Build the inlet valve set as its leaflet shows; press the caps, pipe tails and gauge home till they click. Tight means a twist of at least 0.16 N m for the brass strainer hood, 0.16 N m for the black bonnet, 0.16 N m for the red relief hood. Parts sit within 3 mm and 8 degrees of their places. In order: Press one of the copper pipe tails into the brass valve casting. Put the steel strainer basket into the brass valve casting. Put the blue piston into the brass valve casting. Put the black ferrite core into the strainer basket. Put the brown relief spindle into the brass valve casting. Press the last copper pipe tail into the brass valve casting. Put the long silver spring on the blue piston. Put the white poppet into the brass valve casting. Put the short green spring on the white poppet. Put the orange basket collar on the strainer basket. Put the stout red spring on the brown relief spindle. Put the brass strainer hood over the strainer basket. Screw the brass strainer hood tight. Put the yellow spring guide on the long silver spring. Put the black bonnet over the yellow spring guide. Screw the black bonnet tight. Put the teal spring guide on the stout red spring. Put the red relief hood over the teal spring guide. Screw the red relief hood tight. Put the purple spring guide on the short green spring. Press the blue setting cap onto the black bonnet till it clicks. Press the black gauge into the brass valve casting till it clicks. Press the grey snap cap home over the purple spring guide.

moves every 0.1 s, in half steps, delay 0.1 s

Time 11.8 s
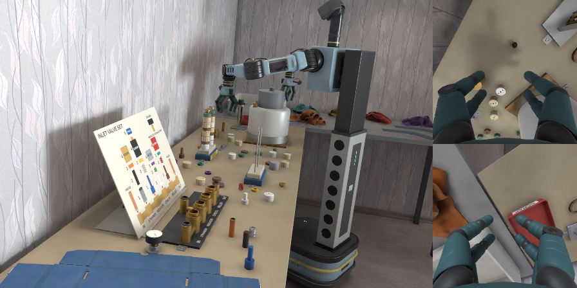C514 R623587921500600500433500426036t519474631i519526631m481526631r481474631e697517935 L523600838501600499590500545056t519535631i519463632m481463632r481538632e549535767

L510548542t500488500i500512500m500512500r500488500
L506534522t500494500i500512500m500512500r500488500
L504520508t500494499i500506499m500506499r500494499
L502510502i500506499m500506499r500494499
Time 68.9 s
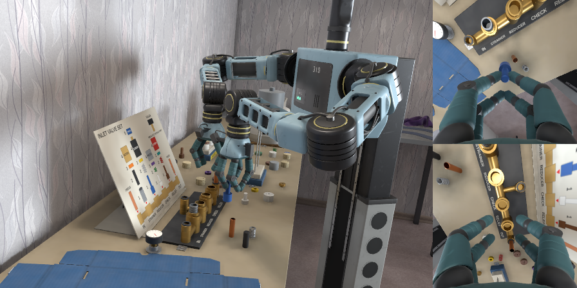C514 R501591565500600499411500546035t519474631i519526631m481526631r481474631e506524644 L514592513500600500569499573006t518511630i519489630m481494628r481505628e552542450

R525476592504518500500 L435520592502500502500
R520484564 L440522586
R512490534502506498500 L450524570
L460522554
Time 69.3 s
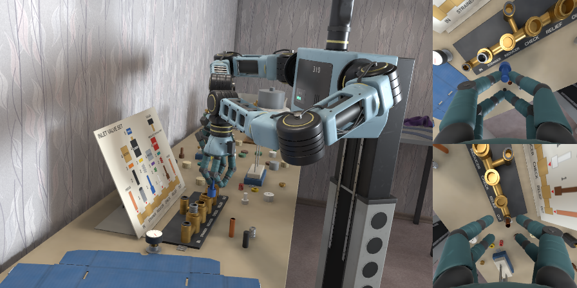C514 R505588580499600500416500554035t519474631i519526631m481526631r481474631e513522656 L504595527501600501569499573006t518511630i519489630m481494628r481505628e543544463

L472522538
L482520526
L490518516
L496516508
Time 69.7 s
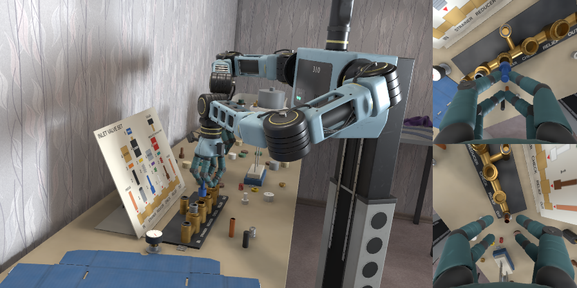C514 R505587581500600500416500555035t519474631i519526631m481526631r481474631e514522656 L499599534500600501569499573006t518511630i519489630m481494628r481505628e540545469

R502500500
hold
hold
hold
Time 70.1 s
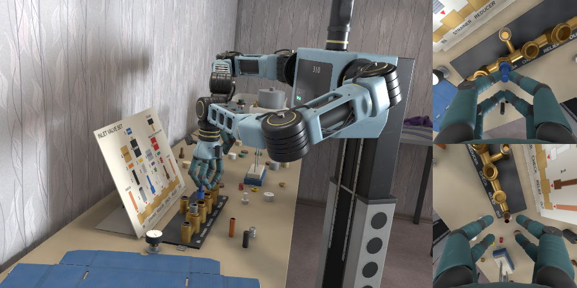C514 R505587581500600500416500555035t519474631i519526631m481526631r481474631e514522656 L498600534500600501569499573006t518511630i519489630m481494628r481505628e540546469

hold
L502500500
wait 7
R504498498 L504498496
R504498496
hold
hold
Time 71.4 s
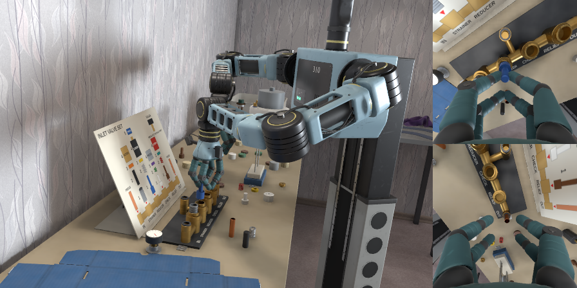C514 R505587581500600500416500555035t519474631i519526631m481526631r481474631e514522656 L498600534500600501569499573006t518511630i519489630m481494628r481505628e540546469

L502500498
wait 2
L502500498
L504504496
L504508496
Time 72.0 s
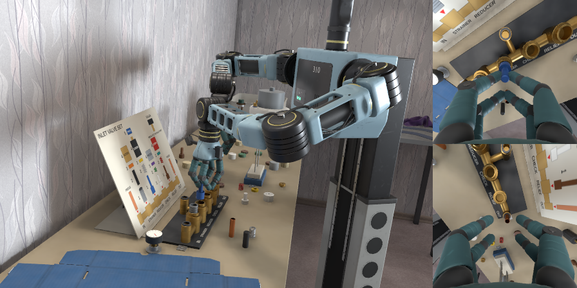C514 R505587581500600500416500555035t519474631i519526631m481526631r481474631e514522656 L498601534500600501569499573006t518511630i519489630m481494628r481505628e540546469

L504510496498500500500
L504510496
L502510496
L502508498
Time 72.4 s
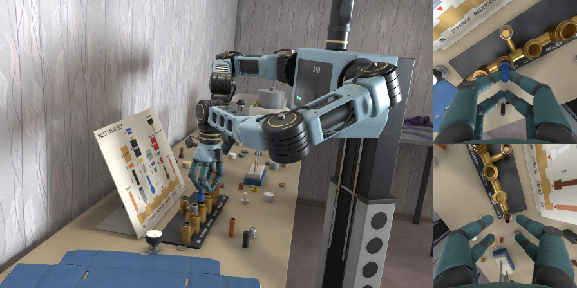C514 R505587581500600500416500555035t519474631i519526631m481526631r481474631e514522656 L499602533500600500569500573006t518511630i519489630m481494628r481505628e540546469

L502508498
L502510498
L502512498
L502512498
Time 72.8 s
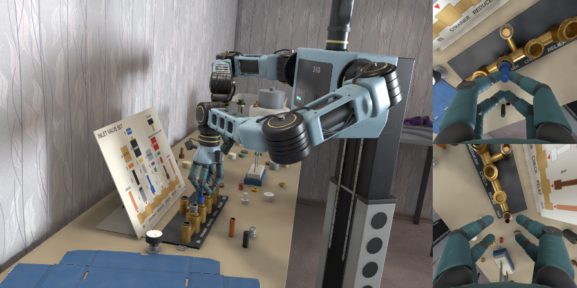C514 R505587581500600500416500555035t519474631i519526631m481526631r481474631e514522656 L499604533500600500569500573006t518511630i519489630m481494628r481505628e540547469

L502514500
L502516498t500486494i500524487m500516491r500484491
L502518498i500525486m500517490r500483490
L502520498
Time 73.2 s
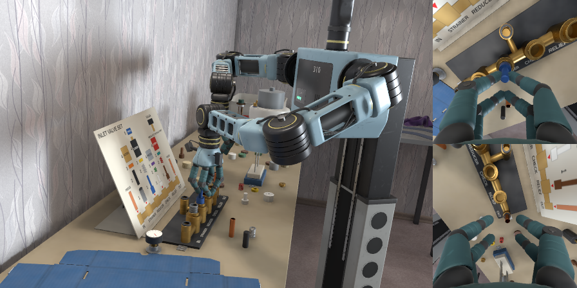C514 R505587581500600500416500555035t519474631i519526631m481526631r481474631e514522656 L499606534499600501569500573006t519511630i519489630m481494628r481505628e541547469

L502520498
L504518498
L504516498
hold
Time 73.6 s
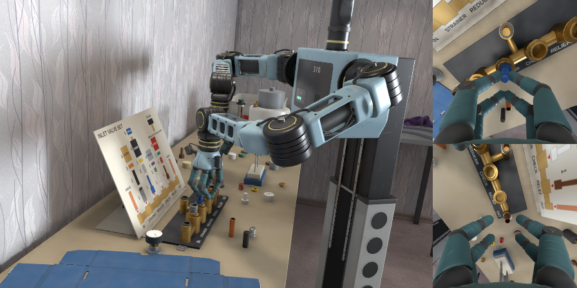C514 R505587581500600500416500555035t519474631i519526631m481526631r481474631e514522656 L499608534499600501569500573006t519511630i519489630m481494628r481505628e541548469

hold
L502506498
hold
hold
L502500498500500500500
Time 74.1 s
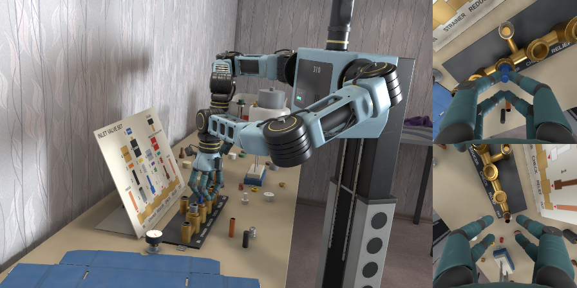C514 R505587581500600500416500555035t519474631i519526631m481526631r481474631e514522656 L499608534499600501569500573006t519511630i519489630m481494628r481505628e541548470

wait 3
L502498498
hold
hold
Lm500516490r500484490
Ri500498499m500499500r500501500 Li500524487m500515491r500485491
Rt500503500i500493499m500494499r500505499 L502502498t500493497i500512495m500506496r500494496
Rt500512497i500481494m500481495r500519495 L502504498t500501500i500499500m500497500r500503500
Rt500505499i500491498m500491498r500509498 Lt500502500i500498500m500495500r500505500
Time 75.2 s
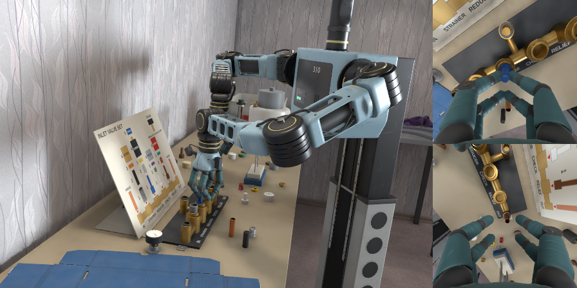C514 R505587581500600500416500555030t519476631i519522631m481523631r481476631e514522656 L499608534500600501569500573007t519512630i519489630m481494628r481506628e541548469

Rt500499501i500504501m500503501r500497501 Lt500504500i500496500m500493501r500507501
R508504486 L502486498t500509500i500491500m500488501r500513501
R518514466 L502462498t500510500i500490500m500488502r500512502
R534526438 L502438478500502500500t500506500i500493500m500490502r500510502
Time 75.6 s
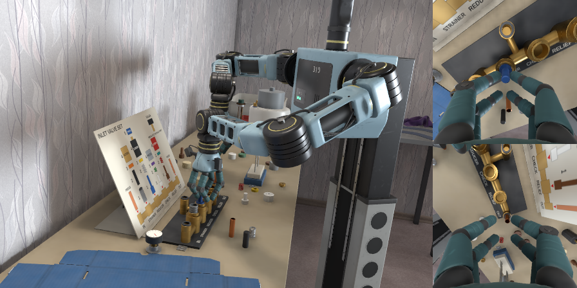C514 R506588580500600500416500555027t519478631i519521631m481521631r481479631e513523655 L498608533500600501569500573019t519519631i519483631m481485629r481515629e541548469

R551538408t500499500 L502426448500506498500
R565546386 L501438408500510498500
R571550372 L499466376500514500500
R573552368 L499494354500516500500
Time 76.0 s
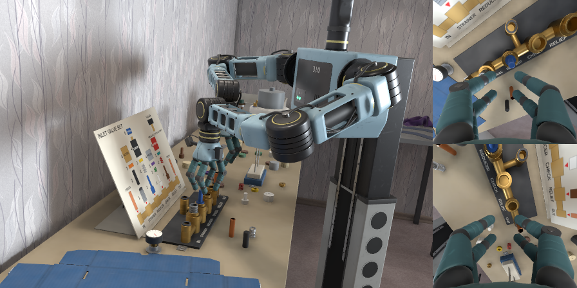C514 R512594567500600501416500555030t519477631i519523631m481523631r481477631e503528638 L498598525500600501571500570028t519523631i519478631m481478631r481522631e544543460

R575554366 L501514346498516500500
R577556368 L501522352498516500500
R577558368498502502500 L501524364498514500500
R573558374 L501520392498512500500
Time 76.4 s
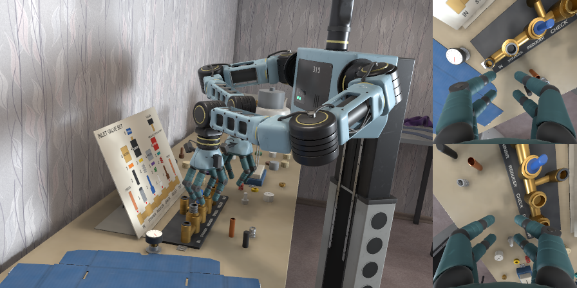C514 R523602546500600501416500555031t519476631i519523631m481523631r481476631e499537614 L498600502500600501577500564028t519523631i519478631m481478631r481522631e554540447

R567558382 L500516422498508500500
R557554404 L500508454
R542546428
R528538454 L502500494500502500500
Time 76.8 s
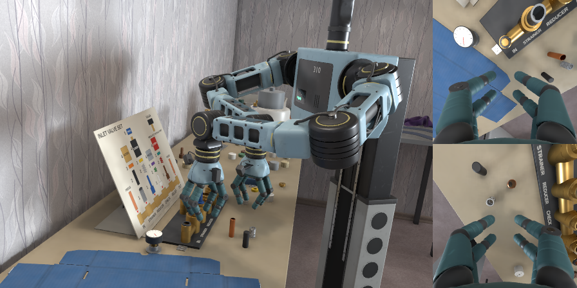C514 R533611528499600501417499555031t519476631i519523631m481523631r481476631e503544595 L498602489500600500580500560028t519523631i519478631m481478631r481522631e559539443

R514530476
R506522490
hold
hold
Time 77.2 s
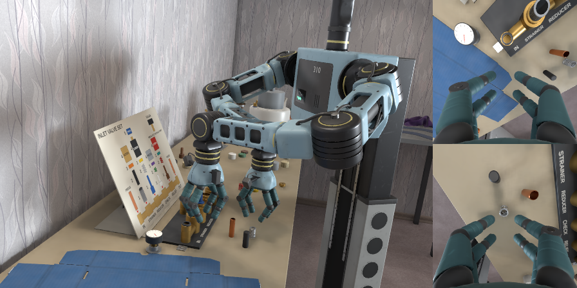C514 R536616523499600501417499555031t519476631i519523631m481523631r481476631e505546591 L498602489500600501580500560028t519523631i519478631m481478631r481522631e559539443

hold
R502500502
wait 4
R500500504 L500498504
R500500506 L500498506
hold
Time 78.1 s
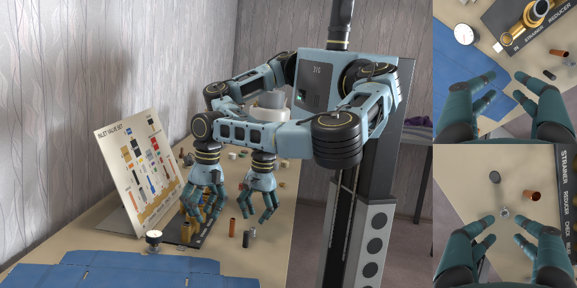C514 R536617523499600500417499555031t519476631i519523631m481523631r481476631e505546591 L498602489500600501580500560028t519523631i519478631m481478631r481522631e559539443

hold
hold
R502502502
R502516504
R502534504500500498500
